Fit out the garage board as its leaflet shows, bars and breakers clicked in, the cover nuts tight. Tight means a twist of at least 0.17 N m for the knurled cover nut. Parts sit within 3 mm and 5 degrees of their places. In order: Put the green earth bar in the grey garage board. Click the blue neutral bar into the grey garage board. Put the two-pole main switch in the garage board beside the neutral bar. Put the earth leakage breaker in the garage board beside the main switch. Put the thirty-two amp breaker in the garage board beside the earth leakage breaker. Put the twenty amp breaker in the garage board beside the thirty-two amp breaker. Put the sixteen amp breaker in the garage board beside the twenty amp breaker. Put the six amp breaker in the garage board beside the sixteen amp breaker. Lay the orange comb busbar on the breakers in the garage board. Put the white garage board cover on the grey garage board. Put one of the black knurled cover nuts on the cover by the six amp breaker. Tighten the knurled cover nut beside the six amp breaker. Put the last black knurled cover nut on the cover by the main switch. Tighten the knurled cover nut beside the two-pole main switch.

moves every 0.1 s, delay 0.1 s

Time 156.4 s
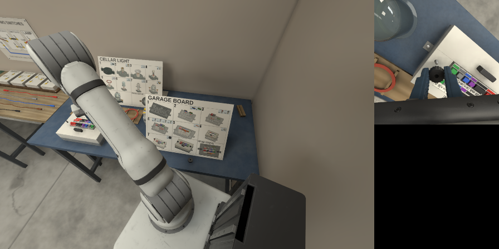C552 R380661382500600500415500447024e434546331 E436551

hold
hold
hold
R500504500
R500510500
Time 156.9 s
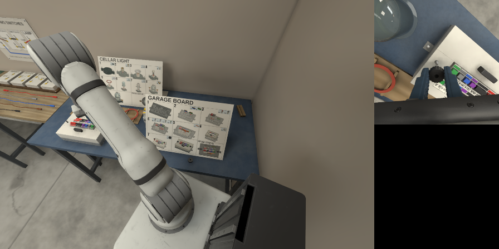C552 R380661382500600500415500447024e433547331 E436551

R499515501
R499517501500500499500
R500515500
R500512499
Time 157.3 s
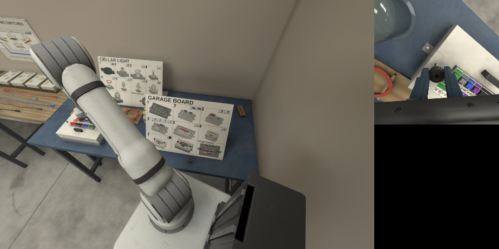C552 R380668382501600500415501447024e431550333 E436551

R501509499
R501507500
R500504500
hold
